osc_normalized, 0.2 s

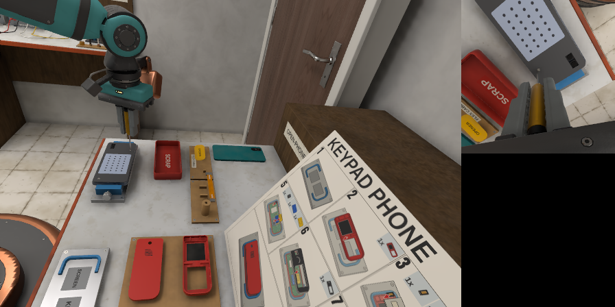R 425 245 99, 0 0 -100, -97 23 0, 14. Camera 628 -303 450, 8 82 -57, 99 1 15

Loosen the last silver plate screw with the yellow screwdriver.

[-0.001, -0.005, 0.000, -0.003, 0.006, -0.641, 0.99]
